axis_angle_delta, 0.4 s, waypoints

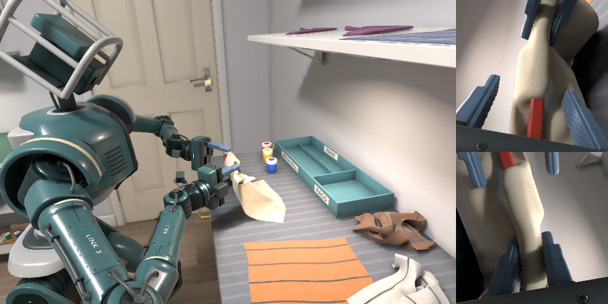R 436 -35 120, 76 65 0, 1 -1 100, 23. L 420 51 120, 76 -64 -9, -11 0 -99, 70. Base. Camera 345 -774 498, 9 92 -39, 99 -13 -7

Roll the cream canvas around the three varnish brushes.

right position: 0.0 0.0 0.0; rotation: 0.97 -0.04 -0.23 0.2; gripper: 2.2
left position: 0.9 -0.9 -0.3; rotation: -0.05 -1.00 -0.01 6.5
base: 0.0 0.0 0.0
